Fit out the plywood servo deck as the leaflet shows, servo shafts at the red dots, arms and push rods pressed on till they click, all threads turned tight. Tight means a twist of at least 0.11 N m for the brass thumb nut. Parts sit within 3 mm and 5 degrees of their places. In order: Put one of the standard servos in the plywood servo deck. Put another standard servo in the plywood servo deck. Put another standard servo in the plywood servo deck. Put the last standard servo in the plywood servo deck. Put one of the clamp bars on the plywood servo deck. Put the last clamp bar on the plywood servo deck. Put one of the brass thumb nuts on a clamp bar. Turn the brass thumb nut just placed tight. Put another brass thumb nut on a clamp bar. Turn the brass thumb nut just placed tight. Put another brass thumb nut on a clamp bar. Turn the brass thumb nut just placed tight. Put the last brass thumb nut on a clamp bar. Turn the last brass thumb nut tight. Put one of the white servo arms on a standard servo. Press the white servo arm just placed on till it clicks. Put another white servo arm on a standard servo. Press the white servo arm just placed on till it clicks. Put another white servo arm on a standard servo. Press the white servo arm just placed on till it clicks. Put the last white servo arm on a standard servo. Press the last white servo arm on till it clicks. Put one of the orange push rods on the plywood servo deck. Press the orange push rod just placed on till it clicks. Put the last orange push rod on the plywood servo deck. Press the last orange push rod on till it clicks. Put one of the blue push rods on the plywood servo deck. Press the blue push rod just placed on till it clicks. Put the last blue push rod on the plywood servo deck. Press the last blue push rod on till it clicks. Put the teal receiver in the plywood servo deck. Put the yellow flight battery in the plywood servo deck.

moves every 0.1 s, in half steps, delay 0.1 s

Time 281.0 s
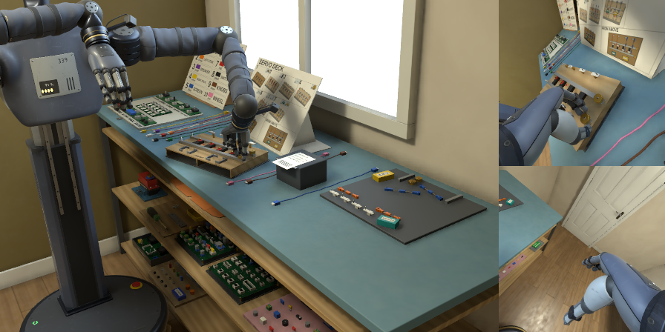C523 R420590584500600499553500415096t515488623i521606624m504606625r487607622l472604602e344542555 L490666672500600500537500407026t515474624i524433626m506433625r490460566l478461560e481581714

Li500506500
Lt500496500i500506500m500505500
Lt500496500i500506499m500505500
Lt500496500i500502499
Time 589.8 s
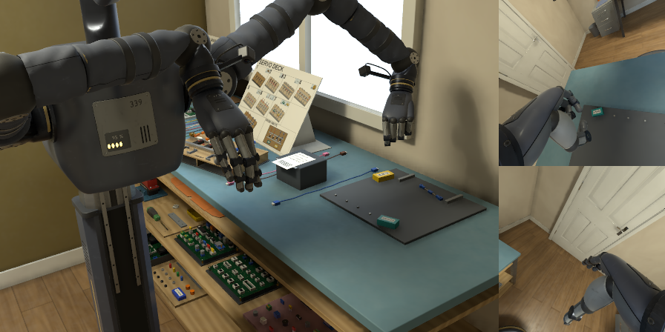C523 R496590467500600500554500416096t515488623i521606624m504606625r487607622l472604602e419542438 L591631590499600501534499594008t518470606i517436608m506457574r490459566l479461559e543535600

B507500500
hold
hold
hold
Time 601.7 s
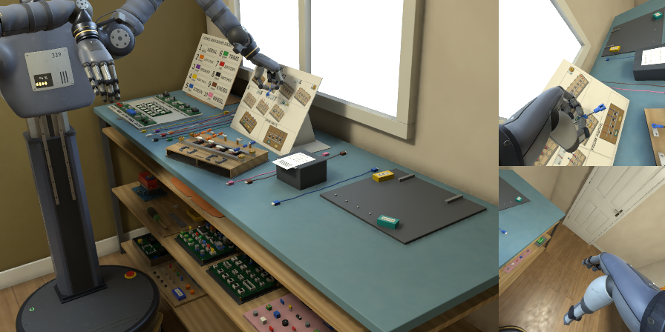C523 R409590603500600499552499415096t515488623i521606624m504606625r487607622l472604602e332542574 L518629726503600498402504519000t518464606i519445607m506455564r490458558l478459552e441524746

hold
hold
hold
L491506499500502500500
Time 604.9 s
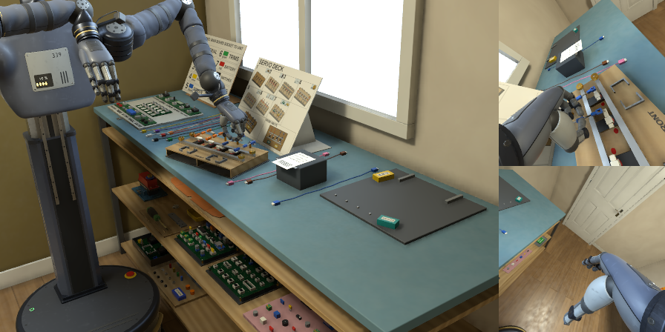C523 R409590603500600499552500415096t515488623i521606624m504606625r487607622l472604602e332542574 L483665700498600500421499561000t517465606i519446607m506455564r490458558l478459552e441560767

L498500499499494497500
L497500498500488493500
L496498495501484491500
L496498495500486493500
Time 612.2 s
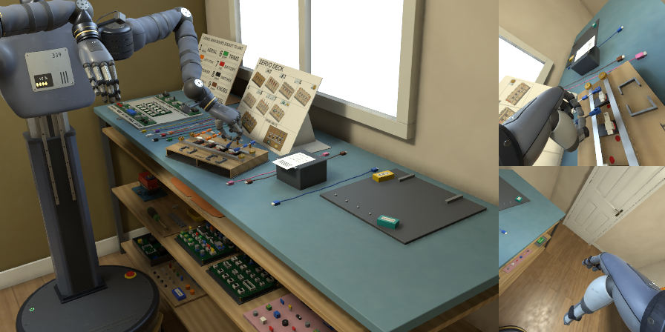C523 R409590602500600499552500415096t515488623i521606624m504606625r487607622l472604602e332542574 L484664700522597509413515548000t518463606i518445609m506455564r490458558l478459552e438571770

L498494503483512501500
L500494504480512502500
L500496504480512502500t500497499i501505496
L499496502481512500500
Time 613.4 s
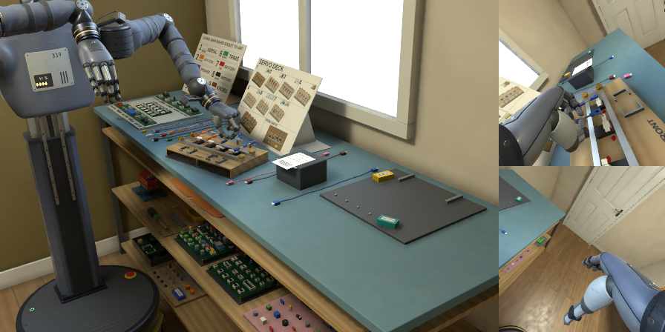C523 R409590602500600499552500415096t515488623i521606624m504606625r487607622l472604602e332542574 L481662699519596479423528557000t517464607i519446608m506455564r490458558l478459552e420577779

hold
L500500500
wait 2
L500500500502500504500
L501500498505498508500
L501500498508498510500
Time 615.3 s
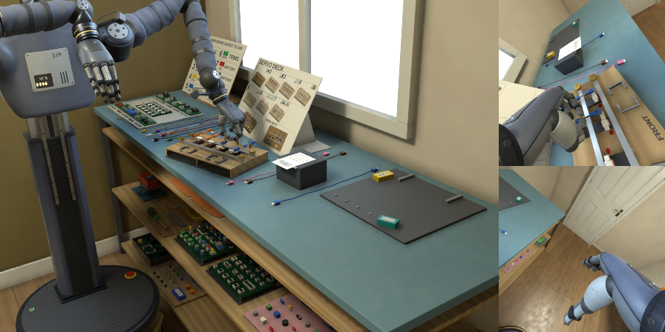C523 R409590602500600499552500415096t515488623i521606624m504606625r487607622l472604602e332542574 L481664699492600503419492558000t517464607i519446608m506455564r490458558l478459552e447553761

hold
hold
L498502499501500503500
L498502499502500504500
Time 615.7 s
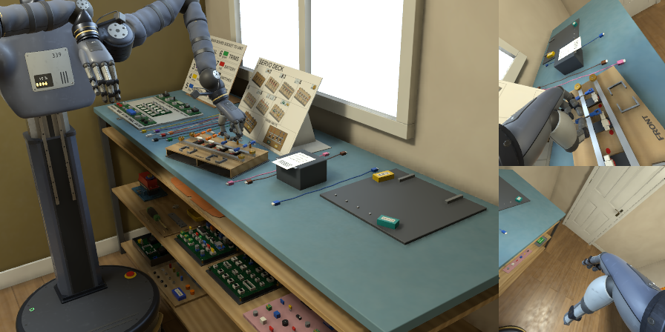C523 R409590602500600499552500415096t515488623i521606624m504606625r487607622l472604602e332542574 L481664699492600503419492558000t517464607i519446608m506455564r490458558l478459552e446553761

L500504500503500502500
L500508500
L500508500
L499506502
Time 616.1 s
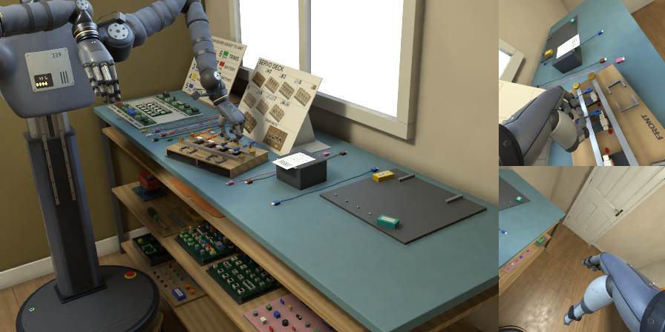C523 R409590602500600499552500415096t515488623i521606624m504606625r487607622l472604602e332542574 L481665699491599504419490558000t517464607i519446608m506455564r490458558l478459552e448553759

L500504500
hold
hold
hold
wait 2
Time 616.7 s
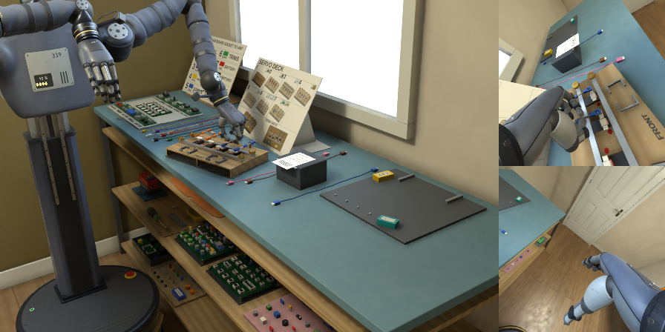C523 R409590602500600499552500415096t515488623i521606624m504606625r487607622l472604602e332542574 L481666699491599504419490558000t517464607i519446608m506455564r490458558l478459552e448554759

L500502500
hold
L500502500
hold
hold
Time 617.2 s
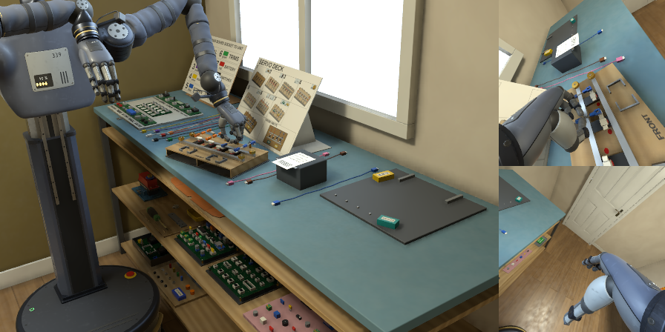C523 R409590602500600499552500415096t515488623i521606624m504606625r487607622l472604602e332542574 L481666699491599504419490558000t517464607i519446608m506455564r490458558l478459552e448554759

hold
Lt500498499i500502499
Lt500501500i500501500
Lt500502500i500498500
Lt500503500i500497500
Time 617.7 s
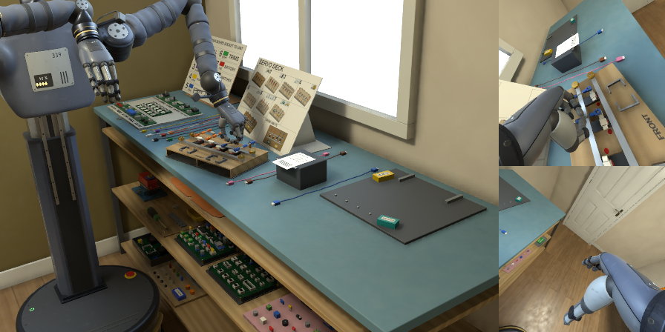C523 R409590602500600499552500415096t515488623i521606624m504606625r487607622l472604602e332542574 L481666699491599504419490558000t517465607i519446608m506455564r490458558l478459552e448554759

Lt500506500i499492500m500500502r500500501l500501501
Lt500503500m500502504r500501504l500501504
Lm500501507
Lm500501507
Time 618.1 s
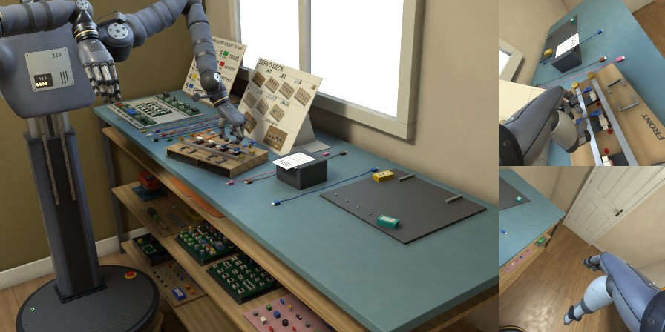C523 R409590602500600499552500415096t515488623i521606624m504606625r487607622l472604602e332542574 L481666699491599504419490558006t517469607i518439608m506457567r490459560l478460554e448554759

L499498502500498500500r500500502l500500502
L499494502500494500500r500500502
L500492507499484497500m500499502l500500502
L502494513500472496500r500500502
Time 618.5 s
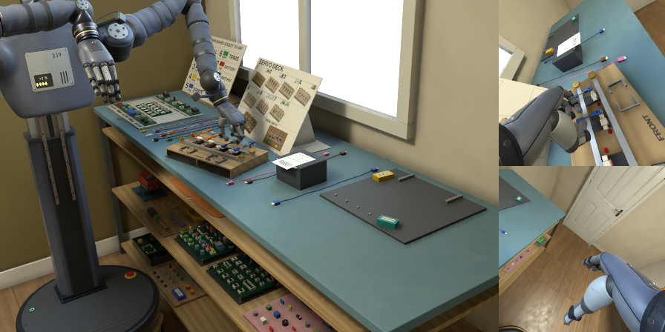C523 R409590602500600499552500415096t515488623i521606624m504606625r487607622l472604602e332542574 L481665699491599504417490555006t517469607i518438608m506457573r490459563l478460557e448554760

L504496516501462494500r500500502
L505498519500456493500l501500501
L505500519500454493500r500501502l501501502
L505500519500454493500
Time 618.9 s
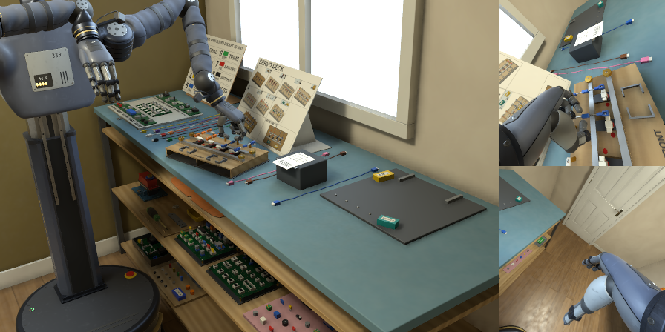C523 R409590602500600499552500415096t515488623i521606624m504606625r487607622l472604602e332542574 L482665703495600502404494529007t517469607i518437608m506456574r490459565l478460558e446557763

L506502518500454493500l500501501
L506502518499454495500
L503506514500462496500
L501510510499476497500
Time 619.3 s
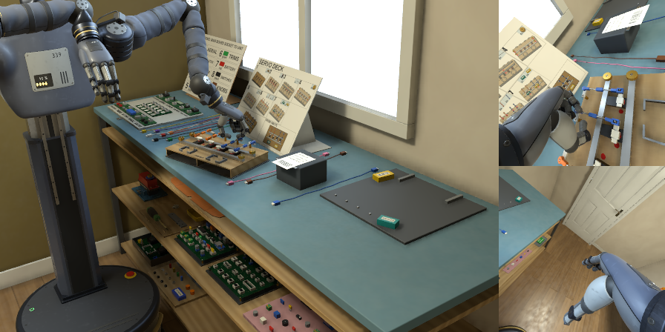C523 R409590602500600499552500415096t515488623i521606624m504606625r487607622l472604602e332542574 L484665707499600499400499495007t517469607i518437608m506456574r490460566l478461560e446561763

L501516505501488498500
L501522503
L498524503i499498502
L496526502i499497504
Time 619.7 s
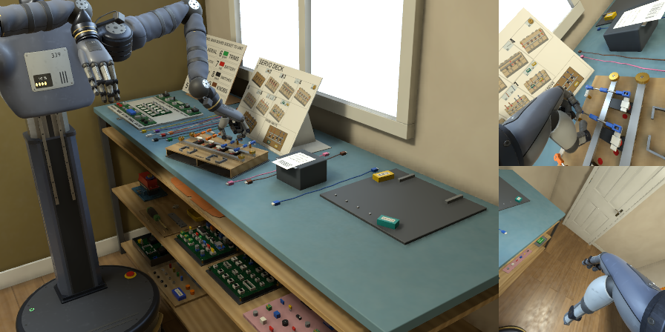C523 R409590602500600499552500415096t515488623i521606624m504606625r487607622l472604602e332542574 L485667707502600500401502487006t517469607i519440604m506456574r490460566l478461560e449563762

L496526502
Li498496507
hold
Li498495508
Li498494509
Li498493510
Li497492511
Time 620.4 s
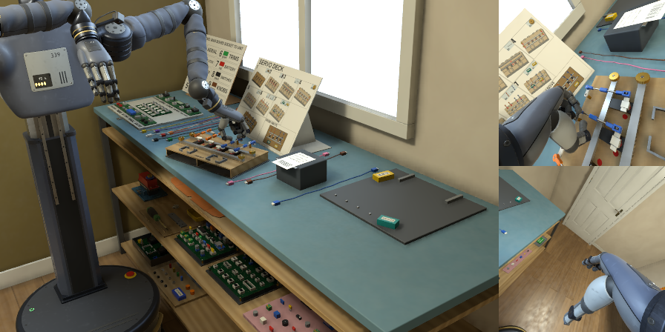C523 R408590602500600499552500415096t515488623i521606624m504606625r487607622l472604602e332542574 L485667707503600500401503487005t517469607i519440603m506456574r490460566l478461560e449564761

L496526502500500507500
Li497491510
L496526502
L496520502501502505500i497490509
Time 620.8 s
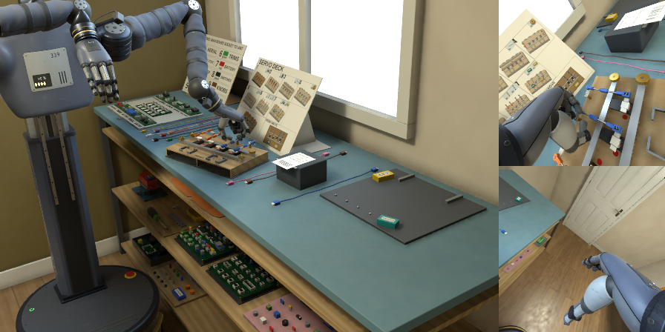C523 R408590602500600499552500415096t515488623i521606624m504606625r487607622l472604602e332542574 L485667707503600499401503486005t517469607i518440605m506456574r490460566l478461560e449564761

L496510502i497490509
L499496502501500503500i497490508
L505478499i498490507
L513456494503496499500i498491504
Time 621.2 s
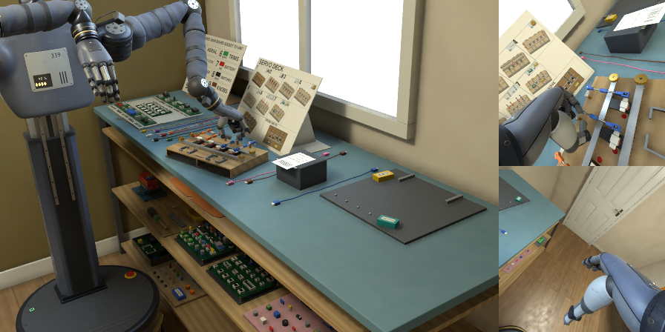C523 R409590602500600499552500415096t515488623i521606624m504606625r487607622l472604602e332542574 L484665707503600499401502486007t517469607i517438611m506456574r490460566l478461560e448563762

L522442479500490500500i500500498
L536436461500484500500i501506494
L555440444500476500500i502507494
L570448430499468502500i501504498
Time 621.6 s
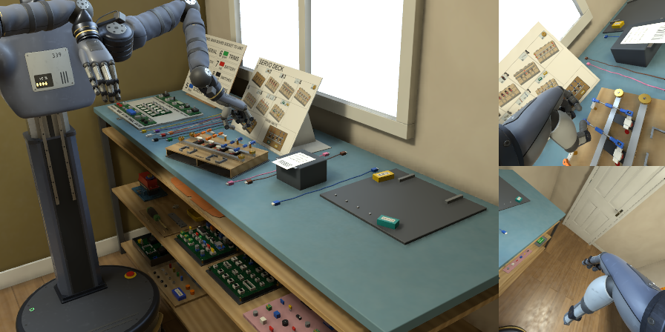C523 R409590603500600499552500415096t515488623i521606624m504606625r487607622l472604602e332542574 L489654703503600499402503479010t517469607i516432612m506456574r490460566l478461560e447561763

L573458425499466502500i500503498
L568464431499470502500i500502499
L551470447500476500500
L533478464500484500500
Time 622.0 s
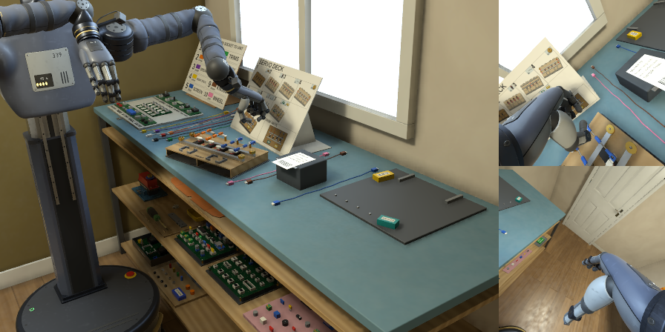C523 R410590602500600499552500415096t515488623i521606624m504606625r487607622l472604602e332542574 L504644688502600499410501457007t517469607i518437608m506456574r490460566l478461560e459570752

L517488480500492500500
L507496492
L503500499
hold
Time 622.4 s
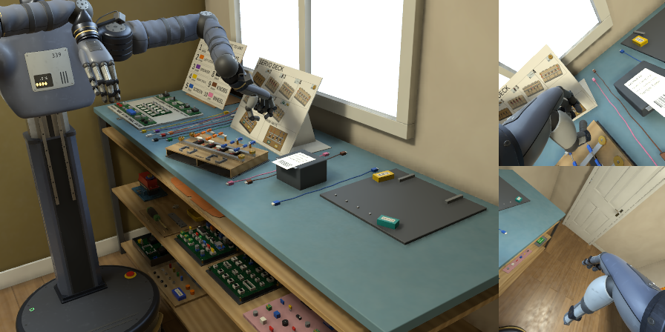C523 R409590602500600499552500415096t515488623i521606624m504606625r487607622l472604602e332542574 L508641683501600499413501450007t517469607i518437608m506456574r490460566l478461560e463573746

hold
Lt500501501i500499502m500500501
Lt501507509i498490511m499500509
Lt501519516i499476517m498489533
Lt498532516i502465513m498459547
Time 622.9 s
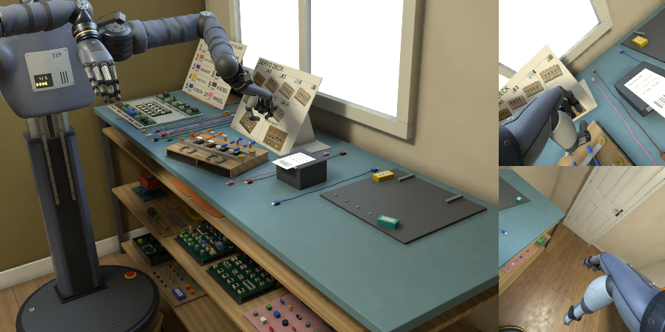C523 R409590602500600499552500415096t515488623i521606624m504606625r487607622l472604602e332542574 L509641683502600499413501450010t517470609i517434612m506457576r490460566l478461560e463573746

Lt498535508i506469505m500445540
Lt500522502i506485500
Lt499511499i505496500m502477503
Lt499505498i503497499m501487499
